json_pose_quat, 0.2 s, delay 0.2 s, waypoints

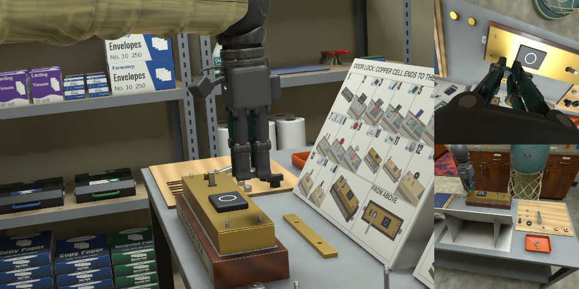R 662 -336 156, 0 1 -100, -7 100 1, 13. Camera 509 -1206 381, 12 97 -21, 99 -14 -8
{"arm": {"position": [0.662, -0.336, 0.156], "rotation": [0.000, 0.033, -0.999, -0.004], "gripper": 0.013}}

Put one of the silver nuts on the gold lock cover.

{"arm": {"position": [0.662, -0.379, 0.122], "rotation": [-0.002, 0.143, -0.990, -0.002], "gripper": 0.010}}
